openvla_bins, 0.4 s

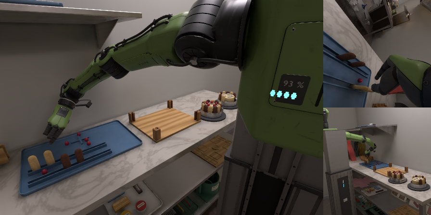R -440 129 668, -53 83 17, 30 36 -88, 6, tips 15 32 124, 15 62 126, 6 44 74, -10 40 66. Base. Camera 1323, -3 -92 -39

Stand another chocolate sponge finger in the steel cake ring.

129 128 130 128 128 128 15 128 128 128 128 128 128 128 128 128 128 128 128 132 128 131
